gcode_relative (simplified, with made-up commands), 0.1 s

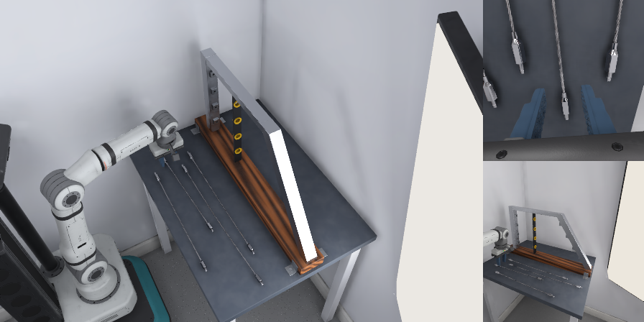R 454 148 47, -2 15 -99, -100 -7 1, 36. Base. Camera 193 -910 1322, 30 56 -77, 88 -48 -1

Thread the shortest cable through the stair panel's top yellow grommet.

G91 G1 X-0.5 Y-3.8 Z-6.1 A-1.4 B-0.1 C0.2 S14.3
